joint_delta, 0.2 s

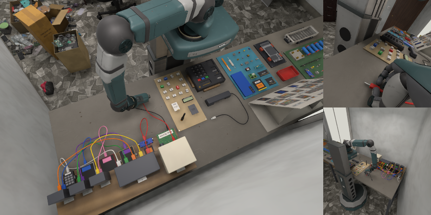R joints 73 73 100 46 -157, 116 -279 801, -24 1 -97, 2 100 1, 2, tips 18 34 104, 19 59 105, 6 43 72. Torso joints 800. Base. Camera 520 -355 1690, -33 18 -93, 40 92 3

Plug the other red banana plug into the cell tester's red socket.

R505495510486456502t500495503i499505503m500500502 B500500500
